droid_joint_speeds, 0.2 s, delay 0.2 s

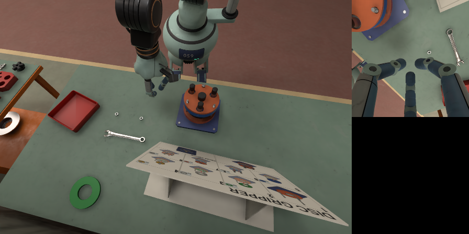R joints 19 18 93 4 60 53, 466 -158 173, 0 0 -100, 28 -96 0, 19, tips 0 -17 147, 15 9 146, -15 9 146. Torso joints 224. Base. Camera 817 -82 614, -48 -1 -88, 1 100 -2

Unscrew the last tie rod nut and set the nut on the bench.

[-0.33, -0.21, 0.32, -0.06, -0.12, 2.21, 0.87, 0.000, 0.000, 0.000, 0.000, 0.000, 0.000, 0.000, 0.000, 0.000, 0.000, 0.000, 0.000, 0.00]
